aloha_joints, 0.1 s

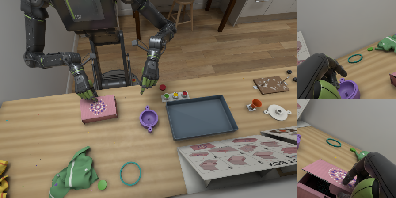R joints 27 27 -56 121 -6 -66 68, 462 -9 79, 34 32 -88, 92 7 38, 7, tips 15 31 124, 16 62 125, 7 44 70, -10 40 63, -21 40 56. L joints 3 45 -3 125 44 -51 30, 476 231 142, 34 -39 -85, -92 5 -39, 40, tips 15 -9 124, 14 -85 125, 6 -44 74, -10 -40 66, -21 -39 60. Torso joints 369. Base. Camera 903 205 749, -51 7 -86, 14 99 0
[0.045, 0.790, -0.056, 2.190, 0.760, -0.895, 0.530, 0.42, 0.015, -0.009, 0.124, 0.014, -0.085, 0.125, 0.006, -0.044, 0.074, -0.010, -0.040, 0.066, -0.021, -0.039, 0.060, 0.467, 0.470, -0.981, 2.110, -0.099, -1.155, 1.178, 0.07, 0.015, 0.031, 0.124, 0.016, 0.062, 0.125, 0.007, 0.044, 0.070, -0.010, 0.040, 0.063, -0.021, 0.040, 0.056, 0.369, 0.000, 0.000, 0.000]

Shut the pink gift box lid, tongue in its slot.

[0.046, 0.790, -0.056, 2.189, 0.760, -0.896, 0.531, 0.42, 0.015, -0.009, 0.124, 0.014, -0.085, 0.125, 0.006, -0.044, 0.074, -0.010, -0.040, 0.065, -0.021, -0.039, 0.060, 0.442, 0.463, -0.986, 2.107, -0.155, -1.147, 1.199, 0.13, 0.014, 0.028, 0.125, 0.015, 0.066, 0.125, 0.006, 0.045, 0.072, -0.010, 0.040, 0.064, -0.021, 0.040, 0.058, 0.369, 0.000, 0.000, 0.000]
